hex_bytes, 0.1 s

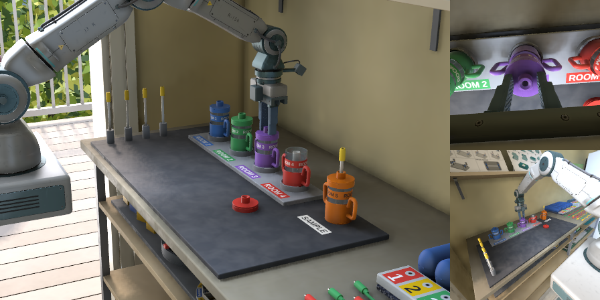R 111 522 1694, 1 100 0, 45 0 -90, 32. Base. Camera 656, 0 33 95, 100 0 0

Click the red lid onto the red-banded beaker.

7FB8067AD800800800B57800800800
